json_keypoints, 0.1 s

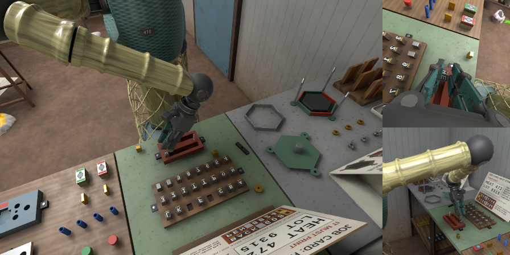R 639 -10 952, 11 -55 -83, -98 -17 -1, 19. Base. Camera 1083 15 1529, -64 9 -76, 22 97 -6
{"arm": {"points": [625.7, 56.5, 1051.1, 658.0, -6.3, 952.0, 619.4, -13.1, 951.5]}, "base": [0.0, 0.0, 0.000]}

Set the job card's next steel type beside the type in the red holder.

{"arm": {"points": [624.6, 55.7, 1037.1, 650.7, -7.7, 937.6, 622.8, -12.6, 937.5]}}
